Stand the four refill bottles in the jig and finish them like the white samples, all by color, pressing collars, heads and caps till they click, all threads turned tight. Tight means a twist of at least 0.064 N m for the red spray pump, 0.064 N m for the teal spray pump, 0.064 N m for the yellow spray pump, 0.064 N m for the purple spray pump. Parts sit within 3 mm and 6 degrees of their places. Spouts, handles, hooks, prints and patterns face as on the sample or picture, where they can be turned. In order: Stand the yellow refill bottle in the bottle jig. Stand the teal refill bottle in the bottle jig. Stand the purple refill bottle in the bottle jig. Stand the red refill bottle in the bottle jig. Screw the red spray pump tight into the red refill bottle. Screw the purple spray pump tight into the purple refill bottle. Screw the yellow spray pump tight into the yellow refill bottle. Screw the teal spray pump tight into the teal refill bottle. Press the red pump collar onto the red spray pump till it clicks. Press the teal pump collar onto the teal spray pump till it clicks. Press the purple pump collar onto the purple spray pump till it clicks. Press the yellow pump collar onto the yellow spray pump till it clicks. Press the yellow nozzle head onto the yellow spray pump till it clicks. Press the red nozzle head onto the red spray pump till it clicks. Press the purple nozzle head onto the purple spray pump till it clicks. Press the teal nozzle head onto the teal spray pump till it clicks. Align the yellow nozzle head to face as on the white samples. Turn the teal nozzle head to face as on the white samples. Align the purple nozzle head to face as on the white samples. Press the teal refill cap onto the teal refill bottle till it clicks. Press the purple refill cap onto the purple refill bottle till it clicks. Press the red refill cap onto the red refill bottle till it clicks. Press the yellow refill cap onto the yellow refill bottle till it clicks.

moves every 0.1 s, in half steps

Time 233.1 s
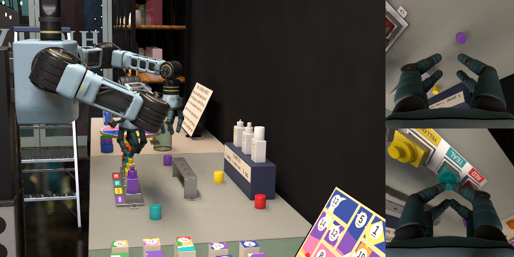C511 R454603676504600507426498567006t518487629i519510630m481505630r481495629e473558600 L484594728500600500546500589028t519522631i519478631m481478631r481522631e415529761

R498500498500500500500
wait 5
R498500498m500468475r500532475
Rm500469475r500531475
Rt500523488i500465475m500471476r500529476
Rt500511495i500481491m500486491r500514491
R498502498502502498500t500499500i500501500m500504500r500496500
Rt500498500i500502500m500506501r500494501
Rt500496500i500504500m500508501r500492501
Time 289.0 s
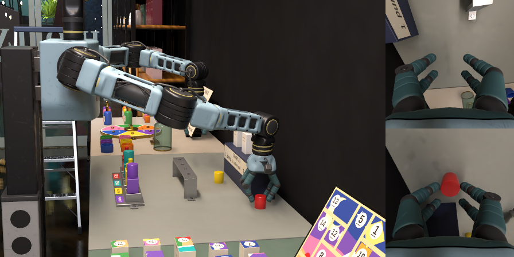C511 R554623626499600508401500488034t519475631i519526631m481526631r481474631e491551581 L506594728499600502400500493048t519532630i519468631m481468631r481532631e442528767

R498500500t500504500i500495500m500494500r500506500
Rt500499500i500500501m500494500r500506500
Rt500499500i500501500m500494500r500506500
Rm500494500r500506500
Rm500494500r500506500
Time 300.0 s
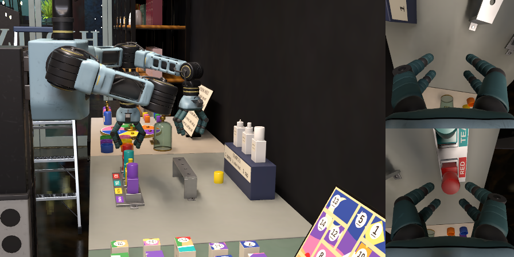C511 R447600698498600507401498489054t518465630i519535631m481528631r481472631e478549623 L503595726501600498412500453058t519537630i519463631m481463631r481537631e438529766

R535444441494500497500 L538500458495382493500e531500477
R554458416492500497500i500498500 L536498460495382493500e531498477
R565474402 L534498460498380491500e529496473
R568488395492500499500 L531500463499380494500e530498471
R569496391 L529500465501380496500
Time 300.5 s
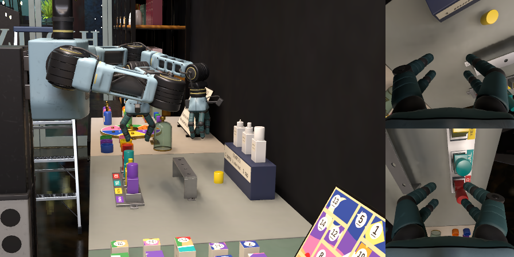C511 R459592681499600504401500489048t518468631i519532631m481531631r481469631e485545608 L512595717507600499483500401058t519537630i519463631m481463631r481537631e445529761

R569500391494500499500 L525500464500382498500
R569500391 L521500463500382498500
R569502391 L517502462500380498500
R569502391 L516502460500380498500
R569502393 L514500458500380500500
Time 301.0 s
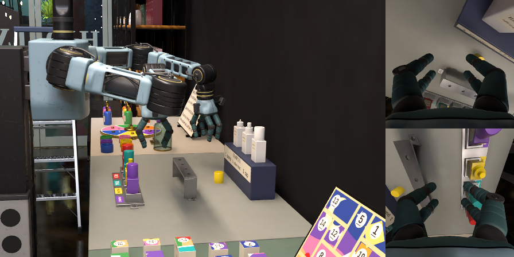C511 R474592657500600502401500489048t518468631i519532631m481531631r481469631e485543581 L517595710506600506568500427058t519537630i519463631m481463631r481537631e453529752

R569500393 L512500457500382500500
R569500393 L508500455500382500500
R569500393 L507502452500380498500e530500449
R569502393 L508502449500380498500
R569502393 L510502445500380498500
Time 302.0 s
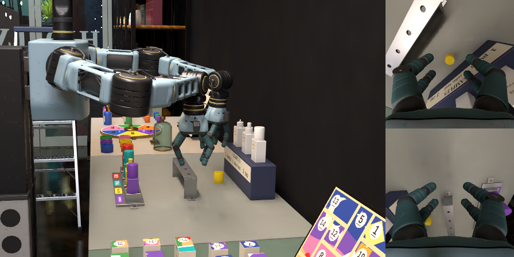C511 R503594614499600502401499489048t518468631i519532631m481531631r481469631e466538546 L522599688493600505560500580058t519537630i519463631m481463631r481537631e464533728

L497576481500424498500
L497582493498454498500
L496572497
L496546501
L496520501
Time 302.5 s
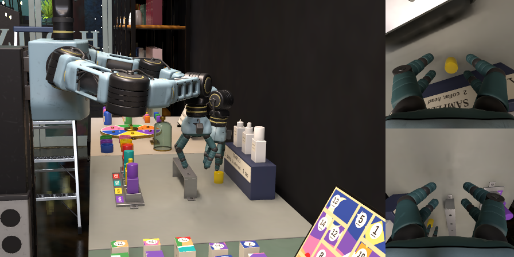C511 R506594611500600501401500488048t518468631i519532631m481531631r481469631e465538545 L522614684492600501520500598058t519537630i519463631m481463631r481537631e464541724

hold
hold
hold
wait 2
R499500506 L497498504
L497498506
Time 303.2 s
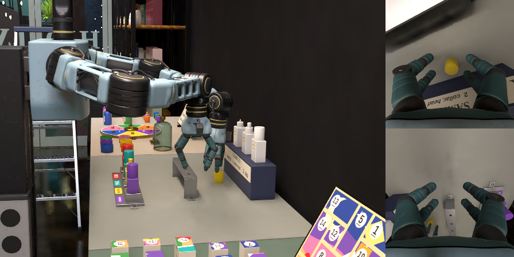C511 R506594611500600501401500489048t518468631i519532631m481531631r481469631e465538545 L522616684492600501520500598058t519537630i519463631m481463631r481537631e464542724

hold
hold
hold
hold
L498508502500492500500t500495500i500505500m500505500r500495500
L498518502500484500500
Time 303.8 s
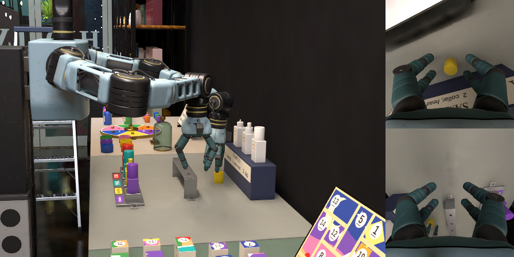C511 R506594611500600501401500488048t518468631i519532631m481531631r481469631e465538545 L522617684492600501518500598054t519534630i519465631m481465631r481535631e464542724

L499528504500482500500i500505500m500505500r500495500
L499530504500484500500t500496500i500505500m500505500r500495500
L498526502500490500500t500496500i500505500m500505500r500495500
L498520502t500496500i500505500m500505500r500495500
L498512502t500496500i500505500m500505500r500495500
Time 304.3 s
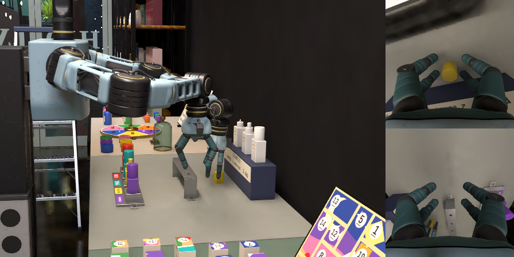C511 R506595611500600501401500488048t518468631i519532631m481531631r481469631e465538545 L523622685492600501509500600041t519528631i519472631m481472631r481528631e463545722

L497508504t500496500i500505500m500505500r500495500
L496504501t500496500i500505500m500505500r500495500
Lt500496500i500505500m500505500r500495500
Lt500496500i500505500m500505500r500495500
Lt500496501i500505500m500499500r500501500
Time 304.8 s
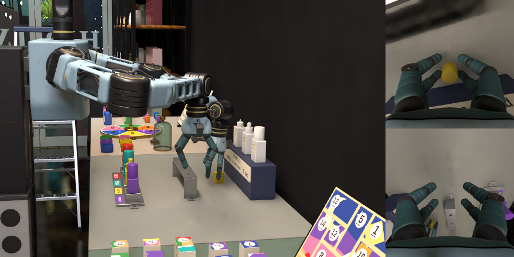C511 R506594611500600501401500488048t518468631i519532631m481531631r481469631e465538545 L522623685492600501509500600028t519522631i519479631m481477631r481523631e463546721

Lt500496501i500505500m500499500r500501500
Lt500496500i500505500
Lt500495500i500505500
Lt500494500i500505500
Lt500495500i500505500
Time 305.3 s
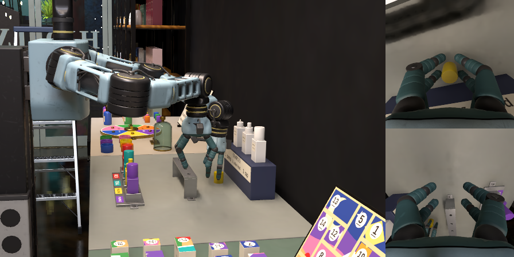C511 R506595611500600501401500488048t518468631i519532631m481531631r481469631e465539545 L522623685492600501509500600013t519515631i519486631m481476631r481524631e463546721

Lt500495500i500505500
Lt500495500i500505500
Lt500495500i500505500
Lt500495500i500505500
Lt500495500i500505500
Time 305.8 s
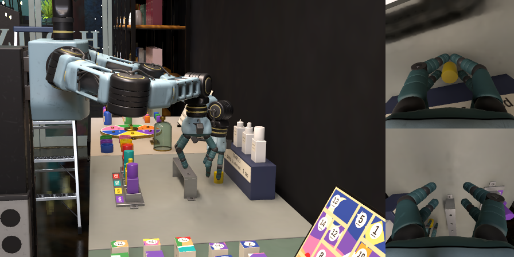C511 R506595611500600501401500488048t518468631i519532631m481531631r481469631e465538545 L522623685492600501509500600000t519508631i519493631m481476631r481524631e463546721

Lt500498499i500503499m500505499r500495499
Lt500493496i500510495m500513496r500487496
Lt500497500i500503500m500502500r500498500
Lt500496499i500505498m500504499r500496499
hold
Lr500495499
L496486501
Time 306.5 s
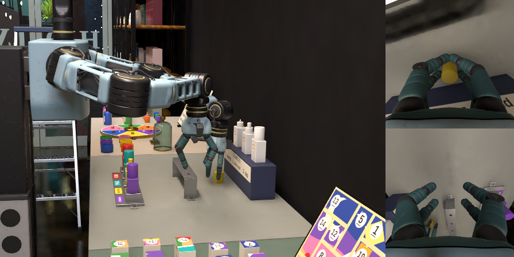C511 R506595611500600501401500488048t518468631i519532631m481531631r481469631e465538545 L522623685492600501509500600000t519506631i519493631m481477631r481523631e463546721

L494462501500506500500t500497499
L483436495498512500500i500505498
L464416487498518500500
L442414473498520500500t500498498
L422422461498522502500
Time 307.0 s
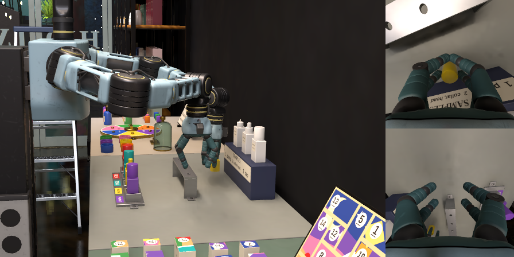C511 R506595611500600501401500488048t518468631i519532631m481531631r481469631e465538545 L518610682493600501518501598000t519506631i519493631m481477631r481523631e463538729

L409436453498522502500i500504498
L402450449497524504500
L398458447499524504500i500504498
L396464444499524504500
L396466444500524502500
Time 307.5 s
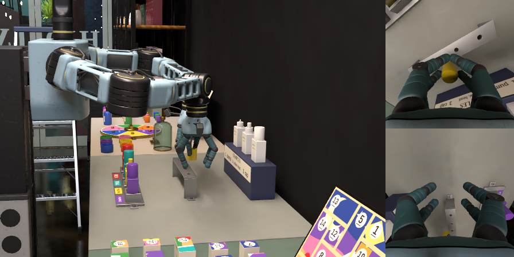C511 R506595611500600501401500488048t518468631i519532631m481531631r481469631e465539545 L497599671492600501535502594000t519507631i519494631m481477631r481523631e462532735

L396468444500524502500
L394470444500524502500
L395470442500522502500e511484476
L395470442500522502500t500498499i500503498e510484467
Re504496503 L397472442500524502500e512484459
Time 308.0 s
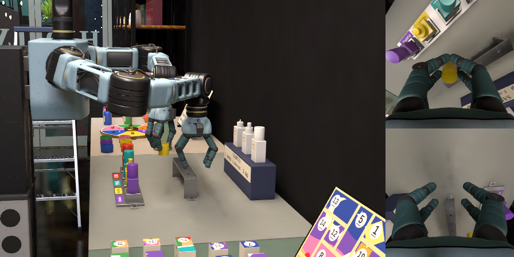C511 R506594611500600501401500488048t518468631i519532631m481531631r481469631e465538545 L475592658493600503551501586000t519507630i519494631m481477631r481523631e463529731

L404478448498522502500
L419486456498518502500
L443494469500512502500
L468498484500508502500
L487500495
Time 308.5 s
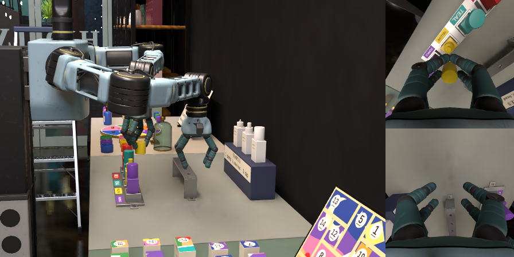C511 R506594611500600501401500488048t518468631i519532631m481531631r481469631e466538545 L459589649493600504561502579000t519507630i519493630m481477631r481523631e465527723

hold
hold
hold
hold
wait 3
L488502508
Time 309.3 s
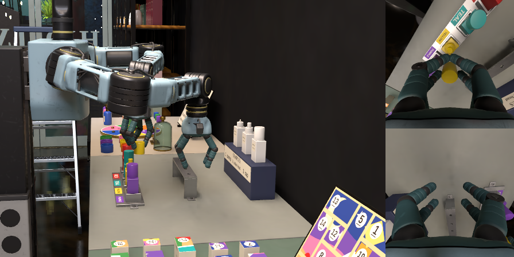C511 R506595611500600501401500489048t518468631i519532631m481531631r481469631e465538545 L459590649492600503562502579000t519507630i519493630m481477631r481523631e465527723

L477506516
L470510521
L469510523
L469510523
L470512521
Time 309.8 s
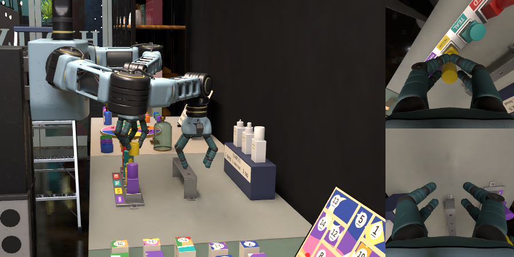C511 R506594611500600501401500488048t518468631i519532631m481531631r481469631e465538545 L454591653492600503562502579000t519507630i519493630m481477631r481523631e464528726

L479526516
L488540508
L495546503
L498544502
L498534502
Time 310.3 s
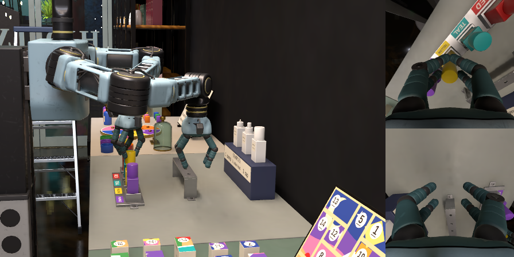C511 R506595611500600501401500488048t518468631i519532631m481531631r481469631e465538545 L451600654492600503562502579000t519507630i519493630m481477631r481523631e464532727

L498524502
L498512502
hold
hold
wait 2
L498498502500502500500t500502500i500499499m500503499r500497499
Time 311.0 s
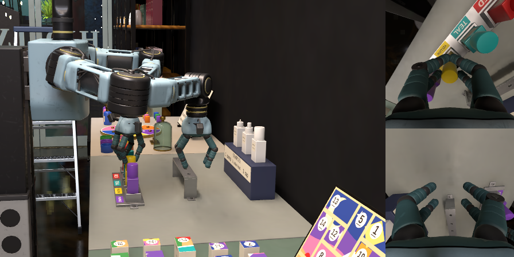C511 R506595611500600501401500488048t518468631i519532631m481531631r481469631e465538545 L451603654492600503562502579000t519507630i519493630m481477631r481523631e464533727

Lt500513501i500488501m500499500r500501500
L498496502500500500500t500521501i500479501m500495500r500505500
L498494502500498498500t500520500i500479501m500495500r500505500
L498488502m500495500r500505500
L496474501503500496500t500505500r500502500
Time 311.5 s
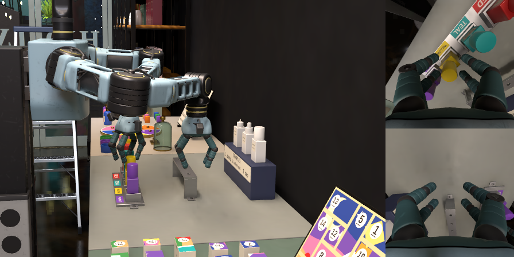C511 R506595611500600501401500488048t518468631i519532631m481531631r481469631e465538545 L451601654493600504562502579041t519529631i519472631m481472631r481528631e464533727

L496464501t500501500i500498500m500499500r500501500
L496470501
hold
Lt500499500i500501500
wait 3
Lt500494500i500506500m500506500r500494500
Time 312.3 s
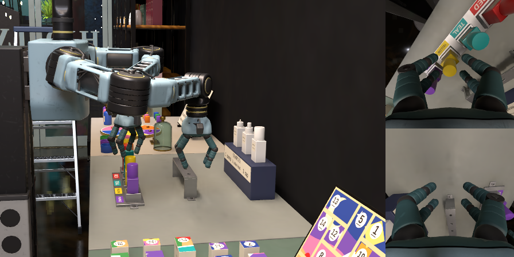C511 R506595611500600501401500488048t518468631i519532631m481531631r481469631e465538545 L451597654493600505562500578041t519529631i519471631m481471631r481528631e464530727

Lt500488500i500512500m500512500r500488500
Lt500488500i500513500m500512500r500488500
Lt500491500m500509500r500491500
Lt500494498i500510497m500509497r500491497
Lt500496500i500504500m500504500r500496500
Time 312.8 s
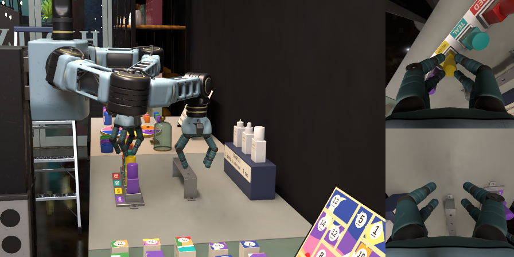C511 R506595611500600501401500488048t518468631i519532631m481531631r481469631e465538545 L451597654493600505562500578013t519515631i519485631m481485631r481515631e464530727

Lt500494498i500509497m500509497r500491497
Lt500488495i500518492m500518492r500482492
L498500502t500498499i500504499m500503499r500496499
L498504502t500494498i500509496m500509496r500491496
L498508502t500505503i500492503m500494503r500507503
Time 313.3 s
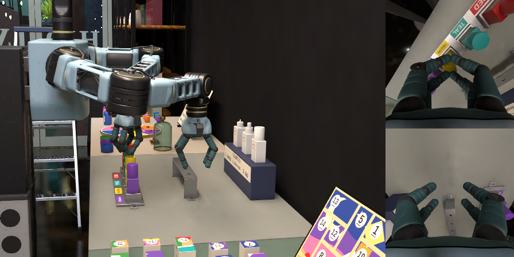C511 R506594611500600501401500488048t518468631i519532631m481531631r481469631e465538545 L451597654493600505562500578000t519508629i519495628m481493628r481506628e464530727

L498510502r500506503
L497512504
L495512503m500495502r500505502
L495516505r500506503
L495520505m500494503r500507503
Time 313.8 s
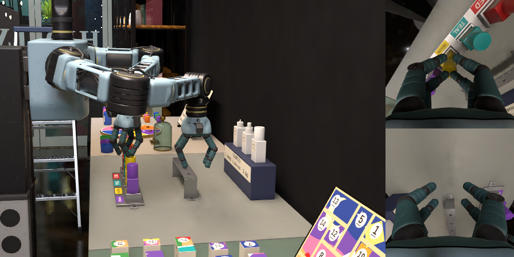C511 R506594611500600501401500488048t518468631i519532631m481531631r481469631e465538545 L451598654494600504562500578009t519513631i519488631m481491629r481508629e464531727

L495524505m500493503r500508503
L493526505m500492504r500509504
L493530507504500503500m500491504
L500500502502500502500m500490505r500510505
Lm500489506
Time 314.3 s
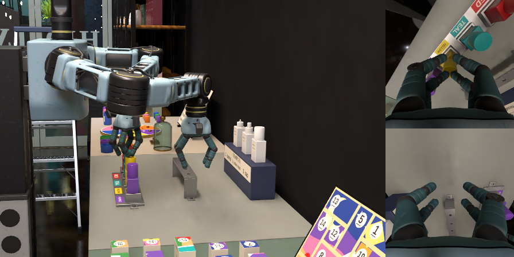C511 R506595611500600501401500488048t518468631i519532631m481531631r481469631e466538546 L451599654496600503562500579009t519513631i519487631m481492629r481509629e464531727

L500500502m500488506r500511506
Lm500489504r500510504
hold
Lm500490503r500509503
L498500502500500500500r500509503
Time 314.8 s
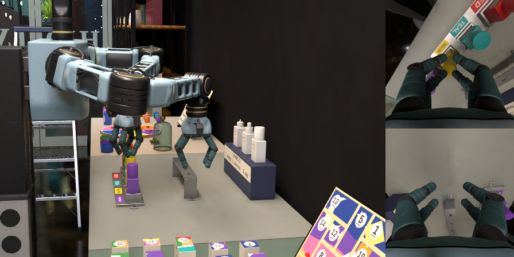C511 R506594611500600501401500489048t518468631i519532631m481531631r481469631e465538545 L451598654495600503562500579009t519513631i519487631m481488632r481512632e464530727

hold
Lr500508502
Lm500501499
Lm500506498r500505501
L498500502500500500500m500507497r500503500
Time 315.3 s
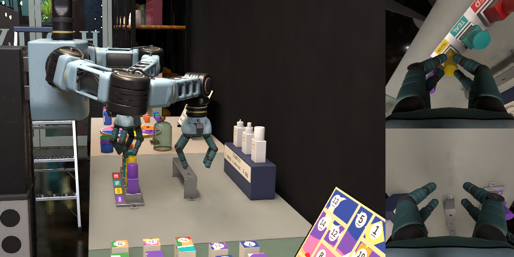C511 R506594611500600501401500489048t518468631i519532631m481531631r481469631e465538545 L451598654496600503562500579009t519513631i519487631m481482633r481517633e464530727

Lr500502500
Lr500501500
Lr500497499
Lt500507500i500493500m500493500r500502498
L495502503502502502500t500519500i500481500m500481500r500514498
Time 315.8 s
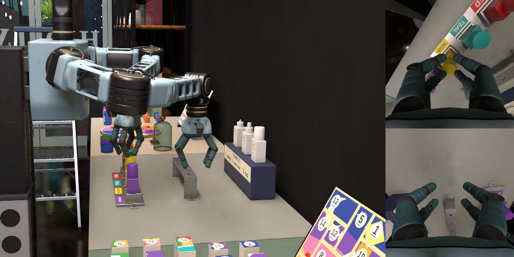C511 R506594611500600501401500488048t518468631i519532631m481531631r481469631e465538545 L451598654495600503562500579016t519516631i519484631m481484631r481518632e464530727

L493504503504502503500t500524500i500476500m500476500r500521499
Li500481500
L497494506502498502500
L502478521500498500500
L506464542498498498500
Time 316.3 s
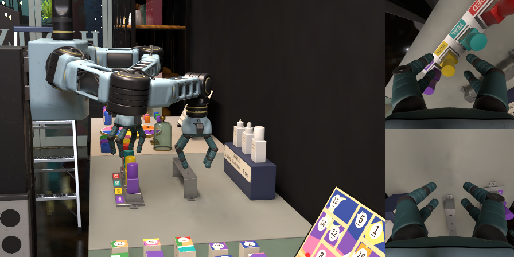C511 R506595611500600501401500488048t518468631i519532631m481531631r481469631e465538545 L451596656494600505562500579059t519538631i519463631m481463631r481537631e464530728

L511458573497500495500
L514458598
L516460613499500496500
L519462619499500496500
L519466619499500496500
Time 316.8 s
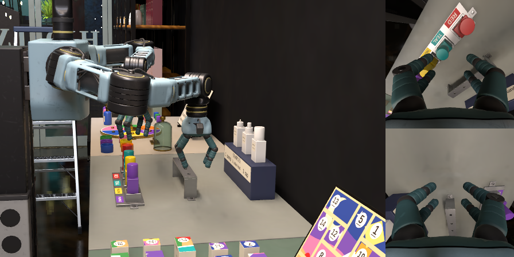C511 R506594611500600501401500488048t518468631i519532631m481531631r481469631e465538545 L455587678498600502562500579059t519538631i519463631m481462631r481538631e454525750

L519466619
L519468619
L519472615
L516482599
L512492576
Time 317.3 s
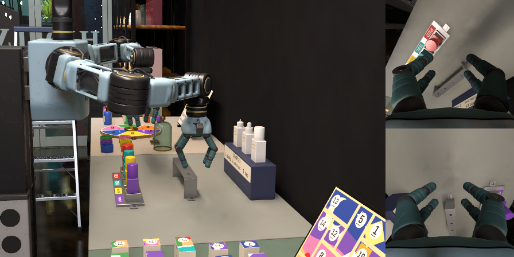C511 R506594611500600501401500488048t518468631i519532631m481531631r481469631e465538545 L460581702498600501562500579059t519538631i519463631m481462631r481538631e431524771

L506498544
hold
hold
hold
hold
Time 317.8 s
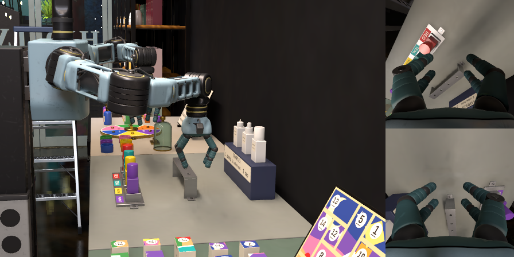C511 R506594611500600501401500488048t518468631i519532631m481531631r481469631e465538545 L460581706498600502562500579059t519538631i519463631m481462631r481538631e427525773

hold
hold
hold
L498500498
hold
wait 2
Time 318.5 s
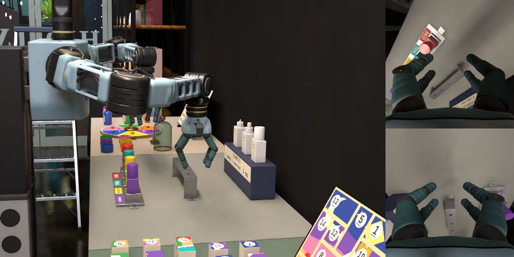C511 R506594611500600501401500488048t518468631i519532631m481531631r481469631e465538545 L461581706498600502562500579059t519538631i519463631m481462631r481538631e427525773

hold
hold
hold
hold
hold
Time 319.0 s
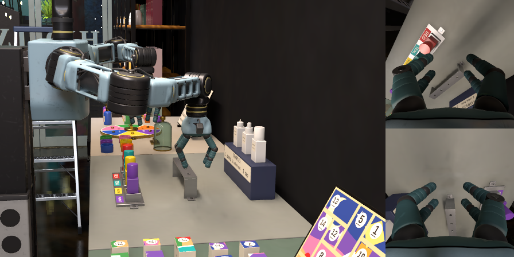C511 R506594611500600501401500488048t518468631i519532631m481531631r481469631e465538545 L460581706498600502562500579059t519538631i519463631m481462631r481538631e427525773

done
